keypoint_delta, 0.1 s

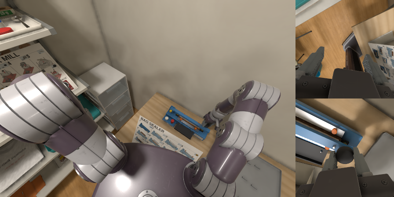R 439 753 327, 2 100 0, 100 -2 -2, 40. L -349 516 242, -1 100 0, 96 1 27, 94. Base. Camera 906, 0 80 60, 100 0 0

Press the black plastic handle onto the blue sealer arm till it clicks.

R475502511537499499459500501 L500500500 B500500500
